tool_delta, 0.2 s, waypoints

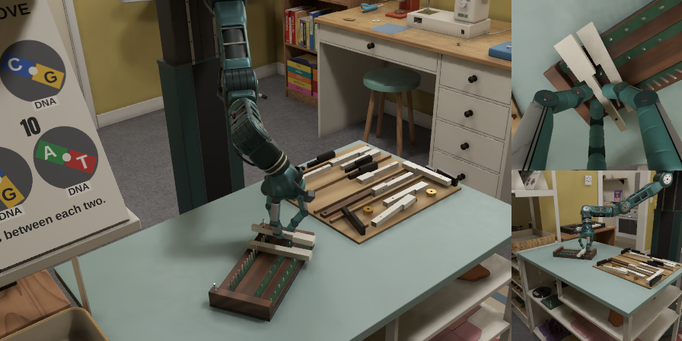R 17 768 1144, -4 100 -7, -99 -5 -10, 13, tips 0 -14 151, 14 8 152, -11 7 152. Base. Camera 836, -3 47 88, 100 6 0

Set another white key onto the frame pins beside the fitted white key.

R501500499500501500487t500502499i494496497m503498498
